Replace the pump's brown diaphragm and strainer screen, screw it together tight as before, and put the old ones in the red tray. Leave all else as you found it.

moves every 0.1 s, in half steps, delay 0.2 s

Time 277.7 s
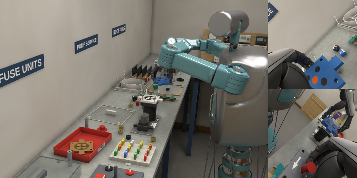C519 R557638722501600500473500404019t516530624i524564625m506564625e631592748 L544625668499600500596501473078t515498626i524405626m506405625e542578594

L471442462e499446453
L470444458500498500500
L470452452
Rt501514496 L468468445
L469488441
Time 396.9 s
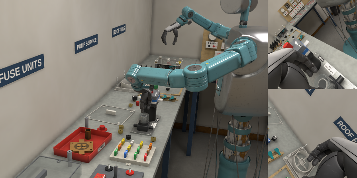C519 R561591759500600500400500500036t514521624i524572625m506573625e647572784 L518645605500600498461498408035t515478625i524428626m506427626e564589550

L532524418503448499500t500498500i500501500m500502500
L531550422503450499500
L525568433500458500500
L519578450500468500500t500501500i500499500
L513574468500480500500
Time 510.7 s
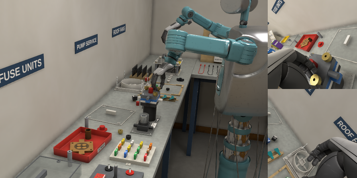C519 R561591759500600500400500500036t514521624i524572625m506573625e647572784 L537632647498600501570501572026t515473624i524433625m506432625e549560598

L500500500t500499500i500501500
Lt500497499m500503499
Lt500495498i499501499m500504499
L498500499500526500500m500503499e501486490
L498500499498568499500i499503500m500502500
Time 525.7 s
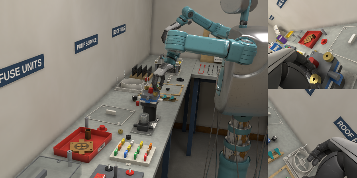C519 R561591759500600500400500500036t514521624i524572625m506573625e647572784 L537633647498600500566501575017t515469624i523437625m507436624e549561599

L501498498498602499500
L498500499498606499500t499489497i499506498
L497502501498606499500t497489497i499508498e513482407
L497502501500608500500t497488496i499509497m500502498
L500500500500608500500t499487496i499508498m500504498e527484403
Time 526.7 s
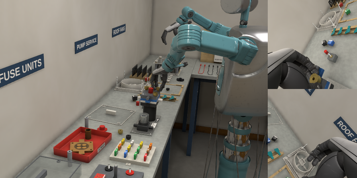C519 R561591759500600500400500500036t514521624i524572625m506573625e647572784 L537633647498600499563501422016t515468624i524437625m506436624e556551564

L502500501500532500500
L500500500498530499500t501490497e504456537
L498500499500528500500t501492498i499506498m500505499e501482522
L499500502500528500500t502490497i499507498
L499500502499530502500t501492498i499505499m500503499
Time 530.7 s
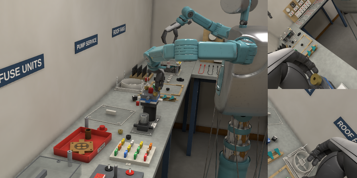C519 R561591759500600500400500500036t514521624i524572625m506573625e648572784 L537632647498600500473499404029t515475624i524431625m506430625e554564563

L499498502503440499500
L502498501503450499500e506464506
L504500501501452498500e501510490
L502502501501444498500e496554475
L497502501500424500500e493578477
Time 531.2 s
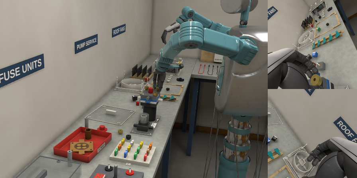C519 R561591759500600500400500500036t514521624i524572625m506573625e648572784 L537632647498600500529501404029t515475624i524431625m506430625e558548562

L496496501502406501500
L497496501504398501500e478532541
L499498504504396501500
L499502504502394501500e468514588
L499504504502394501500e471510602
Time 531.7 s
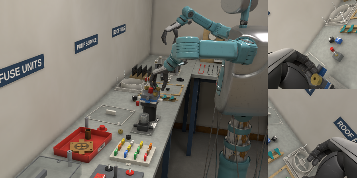C519 R561591759500600500400500500036t514521624i524572625m506573625e647572784 L537632647499600500587501451029t515475624i524431625m506430625e555562562

L497502501500394500500e478504607
L500502500500394500500e487508601
L499504497499392497500m500499500e495490595
L498506493499402497500t500495500i499504500m499499500e501480583
L502508488499432497500i499505500e503482552
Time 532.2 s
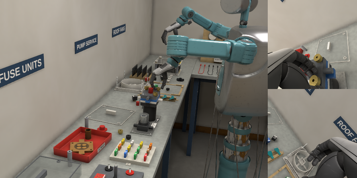C519 R562591760500600500400500500036t514521624i524572625m506573625e647572784 L537632649498600502591501542028t515475624i524431625m507432625e549565587

L500504494501466498500t500495500i500505500e503486522
L500500500500488500500t500496500i500505500
Lt500497499i500501500m500501500
Lt501493498i499502499m500503499
hold
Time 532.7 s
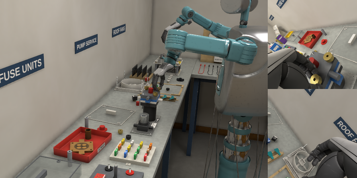C519 R561591759500600500400500500036t514521624i524572625m506573625e647572784 L537633647498600501566501576021t515470625i524437626m506432625e549561599

Li500503499m500503500
L498500499500530500500t500495499
L498500499498572499500
L501500498498598499500t500494498i499504499m500502499e503470436
L501500498498604499500t500492498
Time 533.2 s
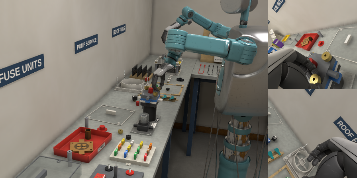C519 R561591759500600500400500500036t514521624i524572625m506573625e647572784 L537633648498600501576501565018t515469624i524437625m506435625e549560598

L498502499498606499500t498491497i499506498
L496502499500608500500t497490497i499508498m501501499e517484400
L499500497500608500500t498489497m500504498
L499500497498608499500t500487496e529488410
L499500497498608499500
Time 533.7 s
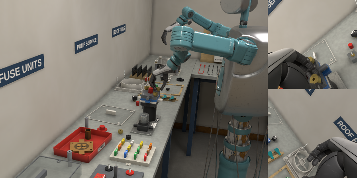C519 R562591759500600500400500500036t514521624i524572625m506573625e647572784 L537633647498600500597502477017t515469624i524438625m506436624e551555578

L499502497498606499500e525462458
L499500497500584500500t500488497
L498500499502554501500
L498500499502536501500e506458525
L498500499500530500500
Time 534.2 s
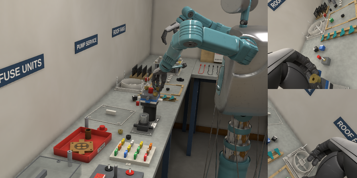C519 R561591759500600500400500500036t514521624i524572625m506573625e648572784 L537633647498600500546501411016t515468624i524438625m506435624e557548564

L498500499498528499500t501492498i499505498m500504499e504464533
L496500501498526499500t501494498
L497500501500528500500t500492498
L499500502500536500500t500489497
Re502500501 L497500501499550502500t500487496i499506498m500504498e490608450
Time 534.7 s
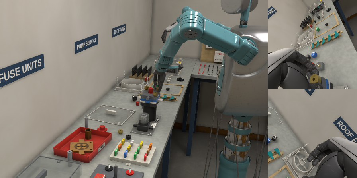C519 R562591759500600500400500500036t514521624i524572625m506573625e647572784 L537633647499600500522500402017t516469624i524438625m506436624e558540570

L498500499499564502500e487616470
L498500499500576500500i499505499
L496500499498590499500
L498500499498602499500
L497500501500606500500
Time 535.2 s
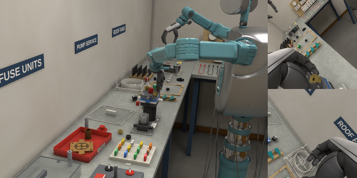C519 R561591759500600500400500500036t514521624i524572625m506573625e647573784 L537633647498600500468499405016t516468624i524437625m506436624e555563562

L497500501498606499500t499489497i499507498e479518592
L499500502497606501500
L499500502497608501500e488502604
L499502502497608501500e495490600
L499500502497608503500
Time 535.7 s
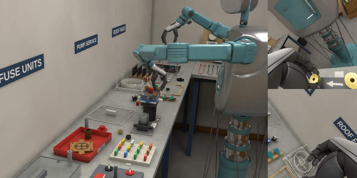C519 R561591759499600500400499500036t514521624i524572625m506573625e648572784 L537633647498600501404499471016t516469624i524438625m506436624e549571582

L499500502497606503500
L502500501496594501500t499493498i499504499m500503499e505494559
L502500501496562501500t500499500i500501500m500501500
L500500500497532501500t500501500i500499500m500499500
L500500500t500501500i500498500m500498500
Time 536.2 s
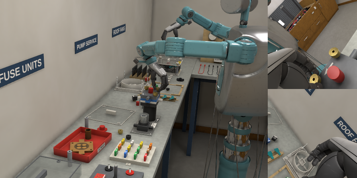C519 R561591759500600500400500500036t514521624i524572625m506573625e648572784 L537633647499600501417498556017t516469624i524438625m506436624e549569603

Lt499502500i500498500m500497500
Lt499502500i500497500m500497500
Lt499503500i500497500
Lt500503500i500497500m500499500
L501500498500498500500t500503500m500500501
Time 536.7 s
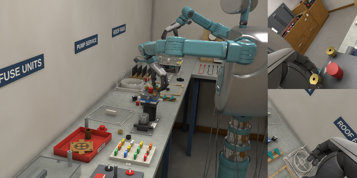C519 R561591759500600500400500500036t514521624i524572625m506573625e647572784 L537633647499600501422498563023t516472624i524434625m506433624e549569605

L501500498500466500500i500498500m500499501
L500498500500424500500e495504465
L499498497502400501500
L499496497503396499500e497500423
L501498498503396499500
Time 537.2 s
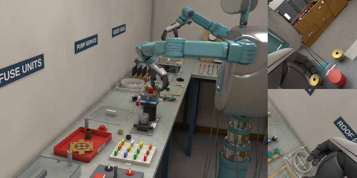C519 R561591759500600500400500500036t514521624i524572625m506573625e647572784 L537633647498600500405498532029t515475624i524431625m506431625e549569601

L500496500503394499500e505498406
L501498498503394499500
L501498498503394499500e519488403
L501500498503394499500
L503500499502396501500e528470419
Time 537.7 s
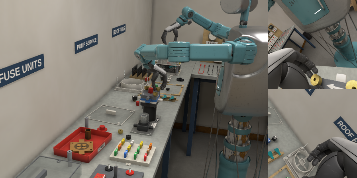C519 R561591759500600500400500500036t514521624i524572625m506573625e647572784 L537632647498600500420498440029t515475624i524431625m506431625e550569578

L502500501502402501500
L502498501504410501500e524442460
Re506492500 L501498503504420499500e518424491
L501498503503434499500
L502502501501446498500e507444517
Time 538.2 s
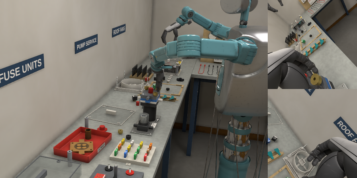C519 R561590759500600500400500500036t514521624i524572625m506573625e647572784 L537632647497600500495500400029t515475624i524431625m506431625e556560560

L502500501503452499500e506486496
L502500501503450499500e501532479
Re500498500 L500500500501434498500e496570473
L497498501500416500500
L495498502502402501500
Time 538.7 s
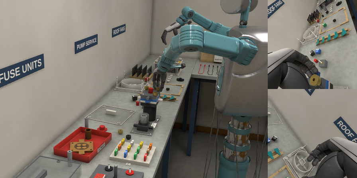C519 R561591759500600500400500500036t514521624i524572625m506573625e647572784 L538632647499600500543500410029t515475624i524431625m506431625e558551561

L496498505504396501500
L499500502504394501500
L499500502502394501500e470514593
L499502502500394500500e474504605
L499504502500394500500e483506606
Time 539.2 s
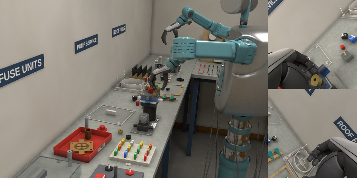C519 R561591759500600500400500500036t514521624i524572625m506573625e648572784 L537632647499600501597501478029t515475624i524431625m506431625e553564568

L500504500500394500500e491500600
L498504495499394497500t500499500i500501500m500500501e499478590
L499506491499416497500t500495500i500505500m499499501e503476566
L500506494501450498500e503488539
L501500498500478500500t500495500i500505500
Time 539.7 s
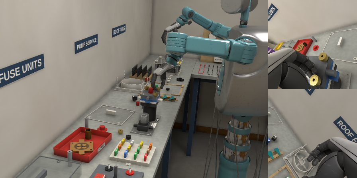C519 R562591759500600500400500500036t514521624i524572625m506573625e648572784 L537632648498600501576501565027t515475624i524431625m507433625e549563594

L500498500t500496500i500504500m500499500
Lt500493498i499504499m500505498
Lt501483494i498508497m500510496
Lt502479492i498509496m499511496
L500500500500510500500i498511497
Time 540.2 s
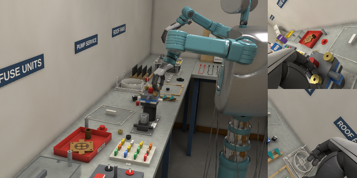C519 R561591759500600500400500500036t514521624i524572625m506573625e648572784 L537633647498600500565501576018t515469624i524437625m506435624e549561599

L498500499500540500500t503480493
L499498497498568499500t502481494e501476460
L501500498498580499500t502479492i498511496m501509497
L500500500500574500500t502475490i498512495
L500500500500554500500t501472488i498514494m500510496
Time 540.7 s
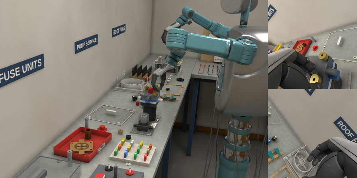C519 R562591759500600500400500500036t514521624i524572625m506573625e648572784 L537633647498600500586501550015t516468624i524438625m505438624e549559595

L497500501500530500500i498515494
L497500501501514498500
hold
hold
L497500501501540498500e507484462
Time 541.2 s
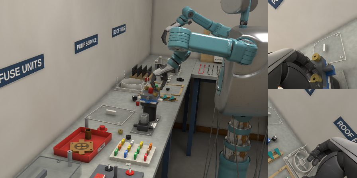C519 R562591759500600500400500500036t514521624i524572625m506573625e648572784 L537633647498600500598502519013t517467624i525438625m505439624e550557586

L497500501500582500500
L498500499500602500500
L498500499498602499500t500473489e524490411
L498500499498602499500
L500500500500600500500e527470446
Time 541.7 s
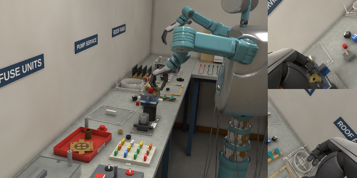C519 R562591759500600500400500500036t514521624i524572625m506573625e648571784 L537633647498600500594501465014t517467624i525438625m505438624e552555574

L498500499500580500500t500474489i497513496
L498500499500556500500
L500500500500544500500
L500502500500542500500t501476490i497512495
L500502500500540500500t500482494i498509497m501508497e505444546
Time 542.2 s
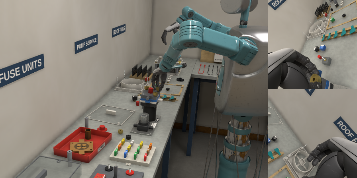C519 R561591759500600500400500500036t514521624i524572625m506573625e648572784 L537633647498600500548501412014t515467624i524438625m505438624e558548564

L498500499500534500500t500485495i498508497m501506497e502474526
L497500501499528502500t500482494i498509497m501508497
L497500501500528500500t500484494i498508497m501507497
L498500499498528499500t501479492i498510497m500508497
L500500500498528499500t501475490i498512496m500510496e494562468
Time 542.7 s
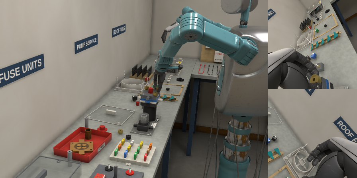C519 R562591759500600500400500500036t514521624i524572625m506573625e648572784 L537633647498600501519501402015t515468624i524438625m506437624e558541568

L500500500500526500500t502473489i498514495m500512495
L498500499500526500500e497550484
Re498504499 L499500502499544502500e492566493
L498500499497572501500t501479492i497510496m500509496
L498500499498582499500t501478492
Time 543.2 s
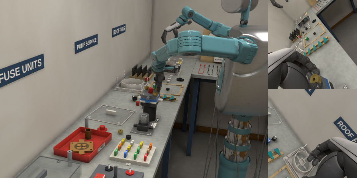C519 R561590759500600500400500500036t514521624i524572625m506573625e648571784 L537633647498600500493500400014t515468624i525439625m506437624e557556561

L500500500500570500500t501476491i497512496m500511496
L500500500500554500500t502473489i497514495m499512495
L500500500497548501500
L499500502497548501500t501480493i498510497m500509496
L499500502499548502500t501482494i498509497e487502544
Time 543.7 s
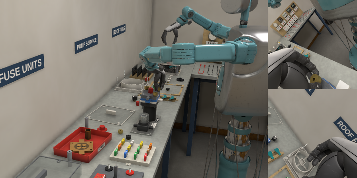C519 R561591759500600500400500500036t514521624i524572625m506573625e647572784 L537633647499600501438500421014t515467624i524438625m506437624e553569568

L500500500500548500500t501480493i498510497
L500500500497548501500t502477491i498511496m500510496
L500500500497546501500t501481493i498509497m500508497
L500500500499546502500t501480493i498510497
L500500500500548500500e494498549
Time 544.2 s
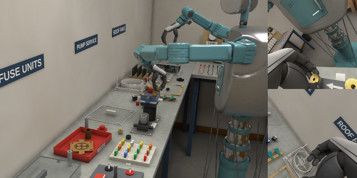C519 R561591759500600500400500500036t514521624i524572625m506573625e647572784 L537633647499600501411499455015t515468624i524439625m506437624e550570579

L499500502497548501500
L500500500497546501500m500509496
L500500500499546502500e498492542
L500500500499548502500t502481493i498509497m500508497
L500500500499548502500
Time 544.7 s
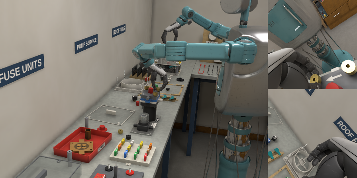C519 R561591759500600500400500500036t514521624i524572625m506573625e647572784 L537633647499600501400499496015t514468624i524439625m506437624e548571591

L500500500498546499500
L500500500498546499500e503492535
L500500500499546502500
L500500500499548502500
L500500500499542502500t501490497i499505498m500504498
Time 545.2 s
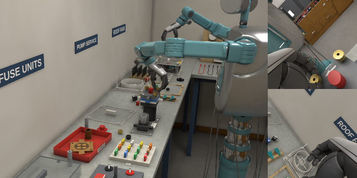C519 R561591759500600500400500500036t514521624i524572625m506573625e647572784 L536633647499600501408499539015t515468624i524439625m506437624e549569600

L500500500499530502500t499500500i500501500m500501500
L500500500500516500500t500501500i500499500m500499500
Lt500501500i500498500m500498500
Lt500501500i500498500m500497500
Lt500502500i500497500m500497500
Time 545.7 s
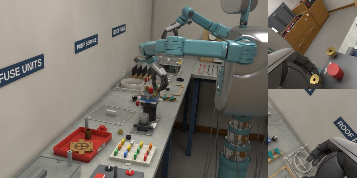C519 R561591759500600500400500500036t514521624i524572625m506573625e647572784 L537633647499600501422498562018t515470624i524437625m506436624e549568605

Lt500506500i500495500m500495500
Lt500505500m501496501
Lt500503500m501498501
L500500500500476500500
L501498498500436500500m500501500e496502469
L501498498502408501500
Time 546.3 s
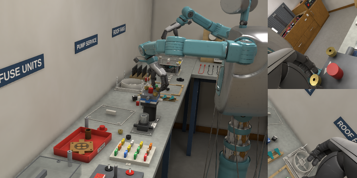C519 R561591759500600500400500500036t514521624i524572625m506573625e647572784 L536633647499600501422498562030t515475624i524431625m506430625e549568605

L499496497503400499500e497498429
L501498498503400499500
L501498498503400499500
L501500498503400499500e509496406
L500500500503400499500
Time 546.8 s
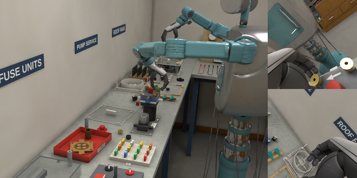C519 R561591759500600500400500500036t514521624i524572625m506573625e647572784 L537632647498600500400498492030t515476624i524431625m506431625e548569591

L502500501503400499500
L503502499503400499500e524480417
L503502499503404499500
L502502501503410499500
L501500503502422501500t500496500i500503500m500504500e519452470
